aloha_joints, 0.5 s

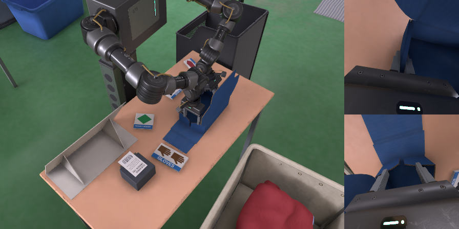R joints 83 18 -108 93 -70 -8 78, 496 -137 82, 0 0 -100, -100 4 0, 73. L joints 80 11 -124 102 -53 -48 -5, 515 109 32, 52 -2 -85, -3 -100 0, 9. Torso joints 815. Base. Camera 935 -927 1252, -36 51 -78, 82 57 -1
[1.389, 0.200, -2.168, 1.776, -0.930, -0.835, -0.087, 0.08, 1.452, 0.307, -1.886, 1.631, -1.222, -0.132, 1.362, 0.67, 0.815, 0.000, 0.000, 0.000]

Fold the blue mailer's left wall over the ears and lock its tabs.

[1.389, 0.202, -2.163, 1.775, -0.932, -0.832, -0.091, 0.00, 1.452, 0.304, -1.886, 1.624, -1.225, -0.129, 1.357, 0.68, 0.814, 0.000, 0.000, -0.001]
